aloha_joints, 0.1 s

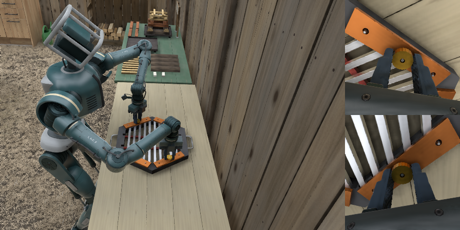R joints 65 21 -65 81 -116 101 129, 518 -100 50, 0 0 -100, 97 23 0, 28. L joints 104 46 -121 136 81 -68 -118, 297 161 51, 0 0 -100, 45 89 -1, 28. Torso joints 374. Base. Camera 584 -1095 1037, -6 81 -59, 99 12 7
[1.809, 0.801, -2.119, 2.375, 1.416, -1.188, -2.056, 0.25, 1.134, 0.367, -1.130, 1.413, -2.026, 1.755, 2.253, 0.25, 0.374, 0.000, 0.000, 0.000]

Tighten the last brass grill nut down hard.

[1.810, 0.799, -2.120, 2.374, 1.416, -1.192, -2.060, 0.00, 1.134, 0.367, -1.129, 1.412, -2.027, 1.755, 2.260, 0.00, 0.374, 0.000, 0.000, 0.000]
